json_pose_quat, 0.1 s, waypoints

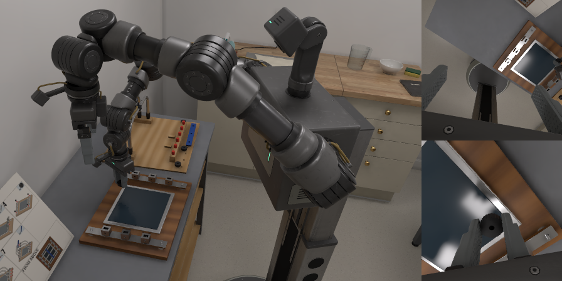R 550 -253 97, 0 0 -100, 63 -77 0, 26. L 594 98 538, 0 0 -100, 0 -100 0, 110. Base. Camera 502 821 1054, -21 -79 -58, -98 21 7
{"right": {"position": [0.550, -0.253, 0.097], "rotation": [0.001, 0.942, 0.336, 0.000], "gripper": 0.026}, "left": {"position": [0.594, 0.098, 0.538], "rotation": [0.000, -1.000, 0.000, 0.000], "gripper": 0.110}, "base": [0.000, 0.000, 0.000]}

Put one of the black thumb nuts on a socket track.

{"right": {"position": [0.567, -0.227, 0.098], "rotation": [0.001, 0.900, 0.436, 0.003], "gripper": 0.000}, "left": {"position": [0.594, 0.099, 0.538]}}
